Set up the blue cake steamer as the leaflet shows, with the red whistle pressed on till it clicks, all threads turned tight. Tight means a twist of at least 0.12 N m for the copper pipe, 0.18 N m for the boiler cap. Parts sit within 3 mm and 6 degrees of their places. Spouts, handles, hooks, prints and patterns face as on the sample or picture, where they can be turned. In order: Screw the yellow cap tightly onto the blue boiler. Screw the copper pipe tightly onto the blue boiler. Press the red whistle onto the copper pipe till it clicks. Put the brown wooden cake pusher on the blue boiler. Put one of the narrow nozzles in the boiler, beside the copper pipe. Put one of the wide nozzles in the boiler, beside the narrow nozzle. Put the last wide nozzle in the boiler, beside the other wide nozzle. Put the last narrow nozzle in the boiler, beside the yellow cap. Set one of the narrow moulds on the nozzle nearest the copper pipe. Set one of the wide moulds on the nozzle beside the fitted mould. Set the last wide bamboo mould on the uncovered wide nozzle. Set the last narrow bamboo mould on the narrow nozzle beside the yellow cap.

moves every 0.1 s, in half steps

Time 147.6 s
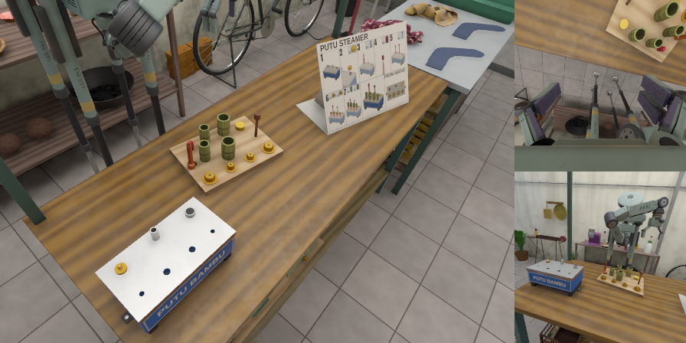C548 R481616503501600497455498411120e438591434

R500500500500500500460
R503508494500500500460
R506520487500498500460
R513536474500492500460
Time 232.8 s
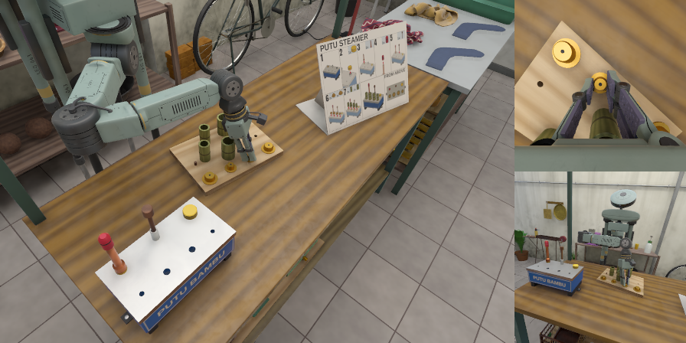C548 R507683432529595494481500402022e410629391

R500488500500500500494
R500476500
R499466499
R498458496
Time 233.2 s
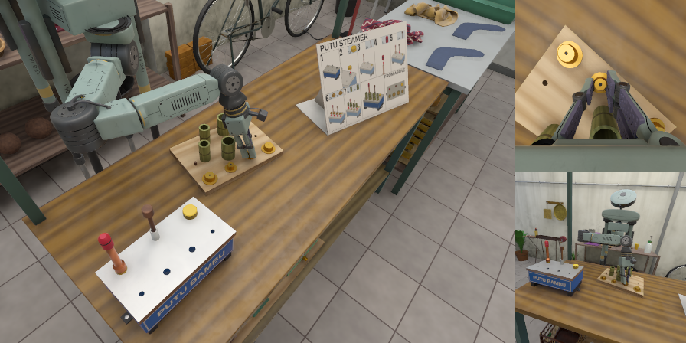C548 R507679432529595495481500402021e410627391

R495444485500504500500
R489430474500510500500
R479422454500518500500
R473424438500526500500
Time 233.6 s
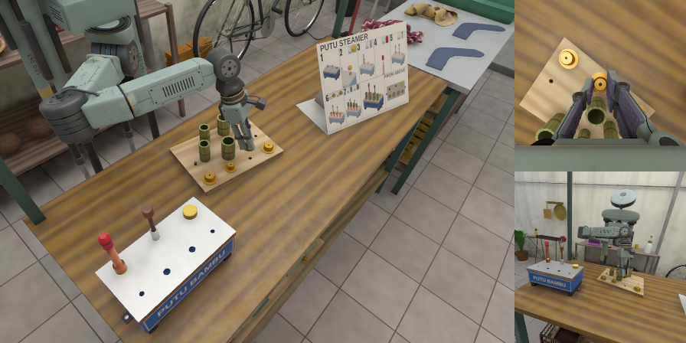C548 R504665426529595492474500403021e406620392

R468432425500532500500
R465440420499536501500e459474506
R463448415499536501500
R462452411500536500500
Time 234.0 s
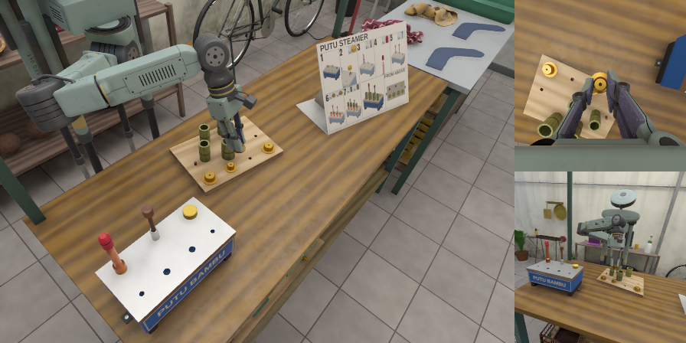C548 R497651409526595485451500413021e397614393

R460458410500536500500
R460460410499536501500
R460462407499536501500
R460464410500534500500
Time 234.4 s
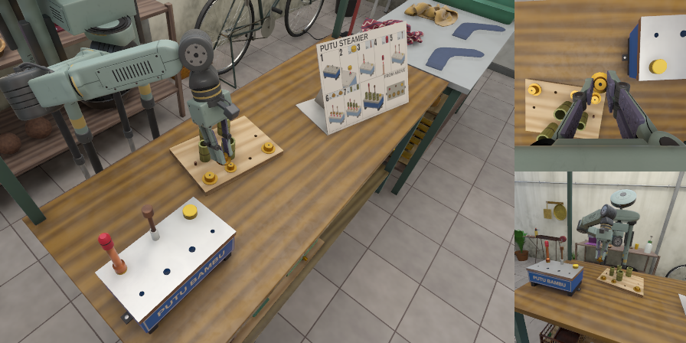C548 R488642388521596479429500430021e389609395

R460462410499534499500
R460462410497536500500
R460464410499536501500
R460464407499534501500
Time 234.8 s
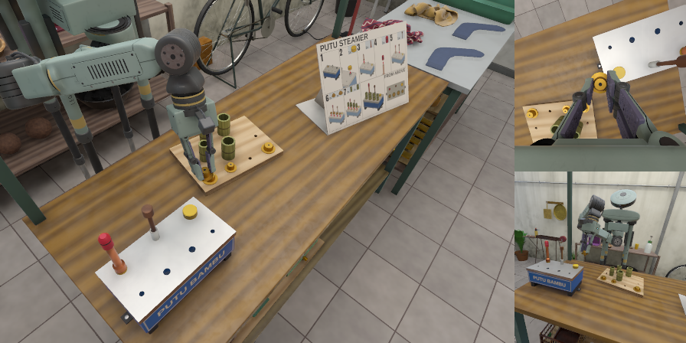C548 R479634368515596475413500451021e386605397

R460466407499534501500
R460468407497536500500
R460476407497536500500
R459480403499536499500
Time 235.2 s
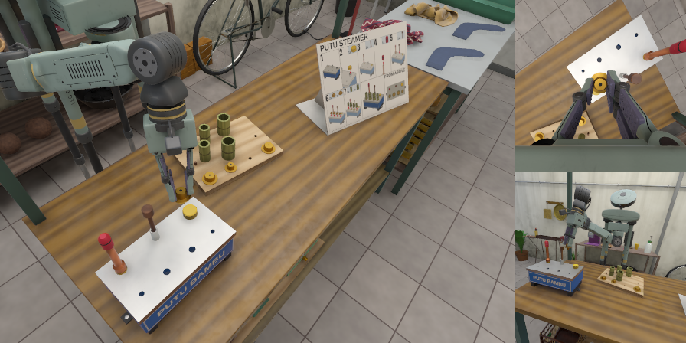C548 R471627348507596471403500476021e388601398

R459490403499536499500
R459502403497534500500
R460520407499534501500
R462538411499536501500
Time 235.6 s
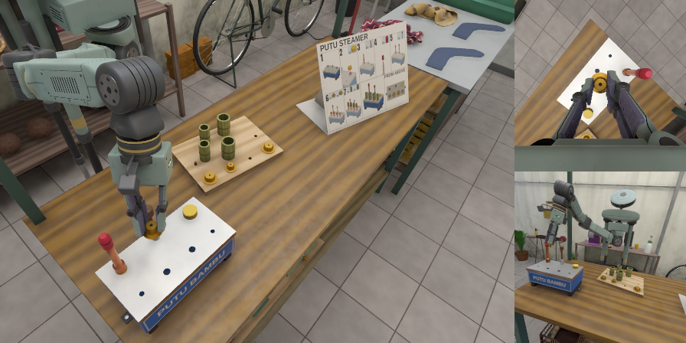C548 R461627327500596471400500502021e395601398

R470562426497532500500
R477580442497528500500
R484588461497520500500
R493582480499510501500e491546486
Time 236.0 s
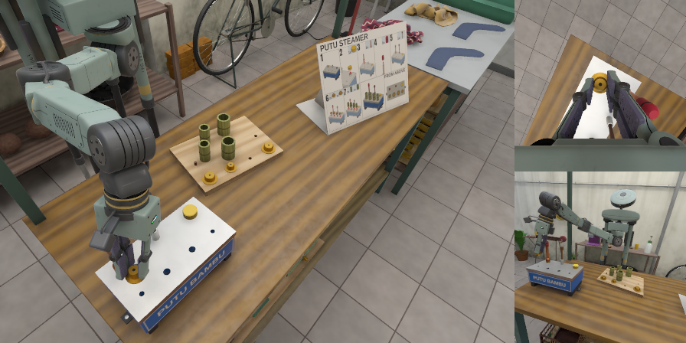C548 R455643314493596471403500523021e399608395

R498564493
R501542499
R500520500
hold
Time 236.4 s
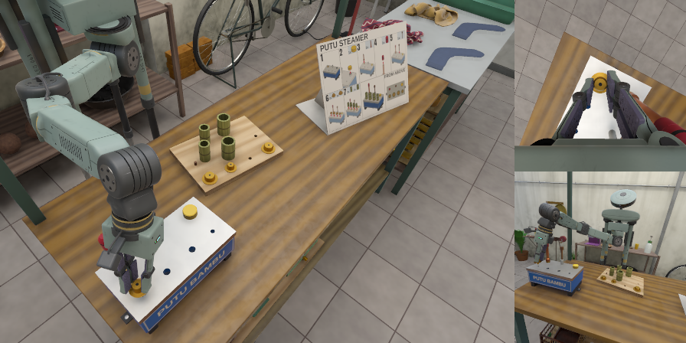C548 R455653313492595471403500525021e397614393

hold
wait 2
R501504499
R501508499
R501514501
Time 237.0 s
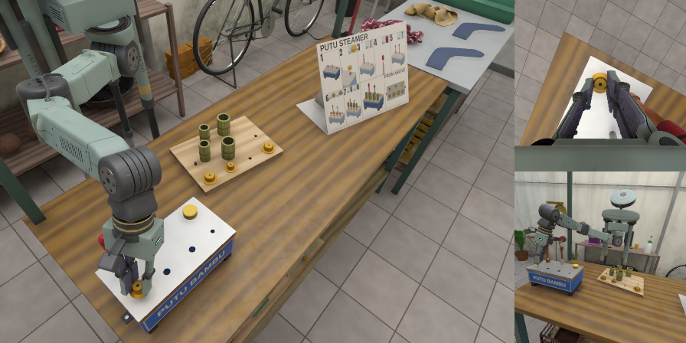C548 R455654313492595471403500524021e397614393

R500514500
R500514500
R500516500
R500516500
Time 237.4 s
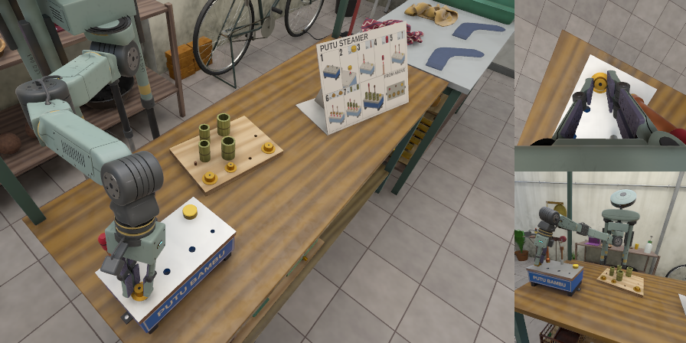C548 R455657313492595471403500525021e396616393

R500514500499500499500
R501508501
hold
hold
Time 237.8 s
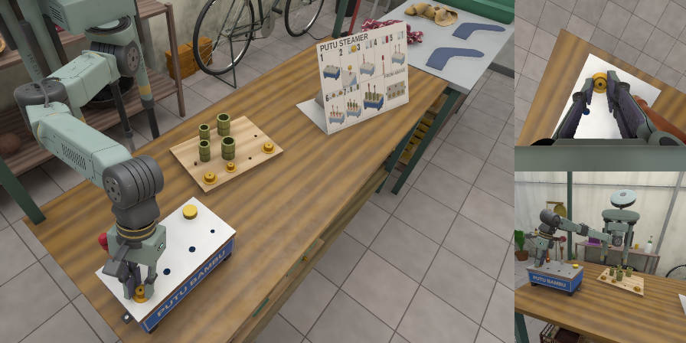C548 R455659313493595470403500525021e395617392

hold
R500500500500500500516
hold
hold
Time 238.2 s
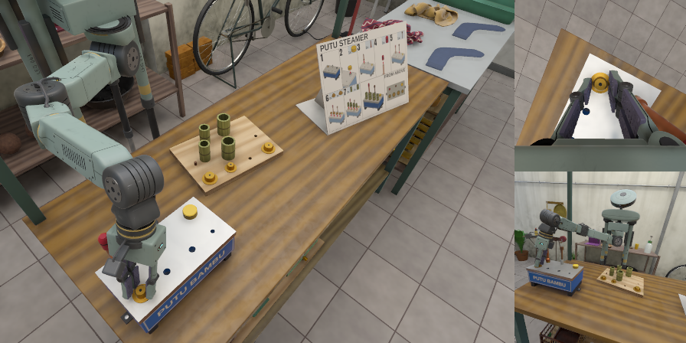C548 R455659313493595471403500525032e395617392

hold
hold
hold
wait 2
R500484500500500500516
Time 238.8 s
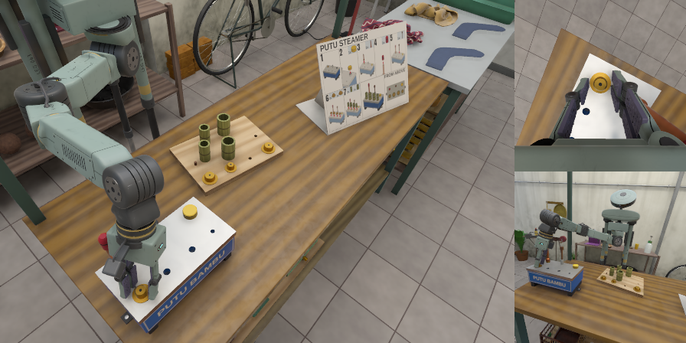C548 R455659313493595471403500525038e395617392

R499464501
R500440506500498500500
R503422511500494500500
R507410522500488500500
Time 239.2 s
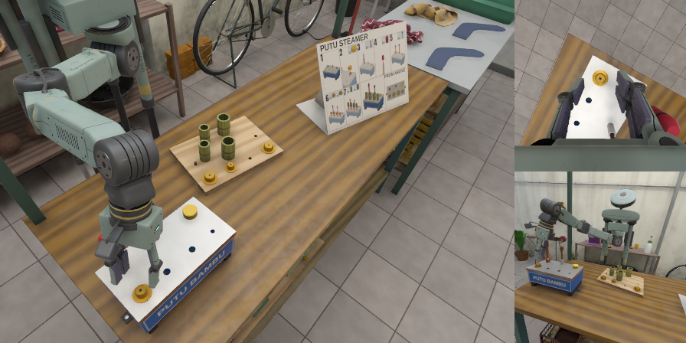C548 R456645315494595470402500521054e397611394

R509408538501484501500
R513418557501480501500
R518432576500480500500
R520454588500480500500
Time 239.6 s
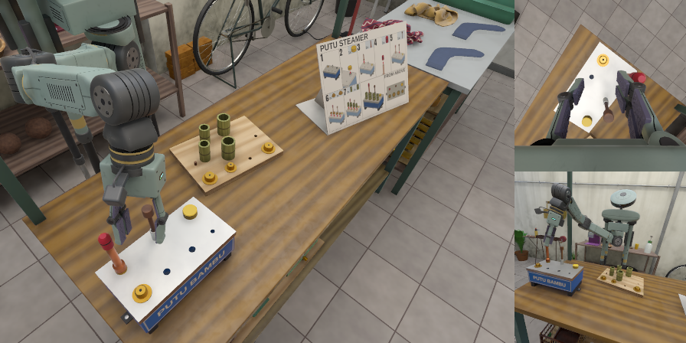C548 R459628329498595469400500507053e393602397

R523472597501480501500
R525494601503480500500
R526506605503480500500
R525516604503478500500
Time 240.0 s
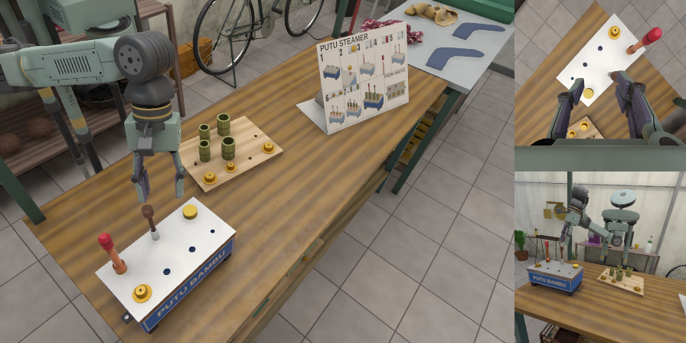C548 R464626351502595469400500491054e384599400

R525522604503478500500e473514500
R525530601503480500500
R523536599503480500500
R523540599503480500500
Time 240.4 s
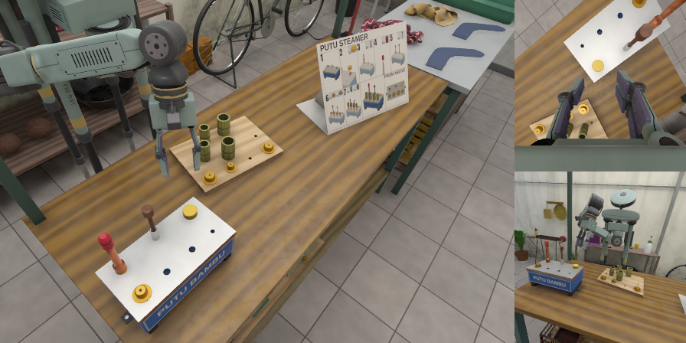C548 R469633372507595470403500476053e380601400

R523542599503480500500
R524548595503480500500
R524556592503478500500
R521564587503478500500
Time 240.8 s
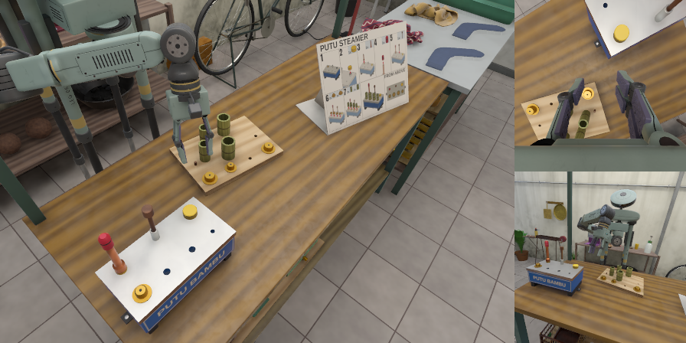C548 R474643392511595472408499461053e379604399

R519572583503478500500
R517580570503480500500e513540482
R512584555503484500500
R509584541503488500500
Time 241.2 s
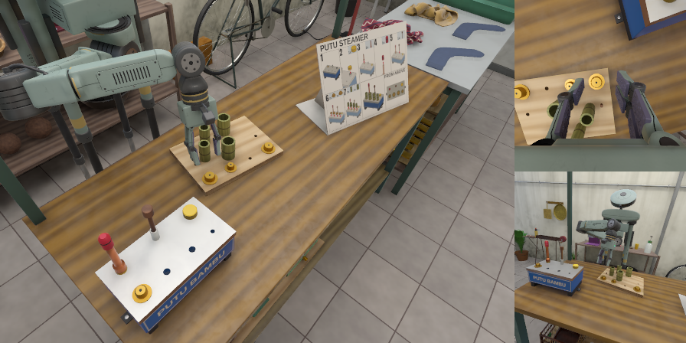C548 R477661406514596475414500449053e382611396

R505578527501492499500
R502560513
R502540504
R501520501
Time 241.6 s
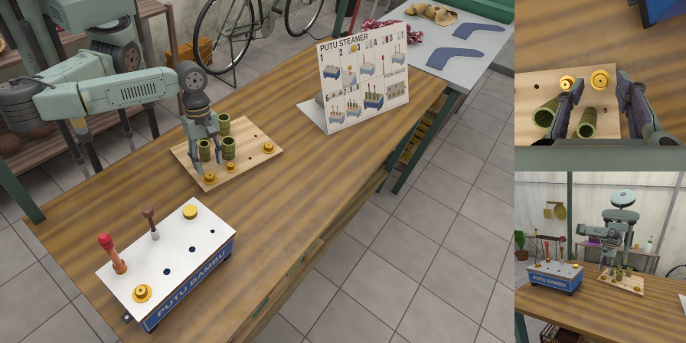C548 R478673409516596475415500447054e383617394

hold
hold
hold
hold
R499514499
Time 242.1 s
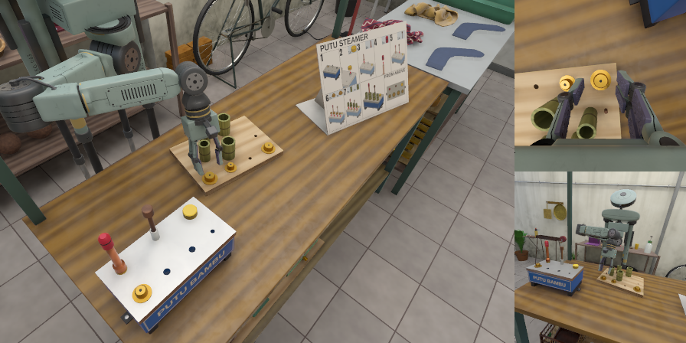C548 R478673409516596475415500447053e383618394

R499528499
R500538500
R500538500499500501472
R500530500
